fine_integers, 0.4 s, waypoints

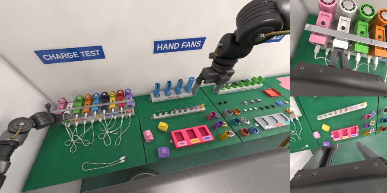R 408 -359 481, 1 0 -100, 1 -100 0, 110. L 604 480 168, 58 1 -81, 1 -100 -1, 10. Base. Camera 118 -15 839, 65 -12 -75, -18 -98 0
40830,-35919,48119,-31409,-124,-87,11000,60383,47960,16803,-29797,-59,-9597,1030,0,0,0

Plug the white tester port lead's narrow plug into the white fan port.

41431,-35876,47947,-31412,8,-18,11000,61496,47989,16755,-29651,-172,-10124,38,32,0,-14
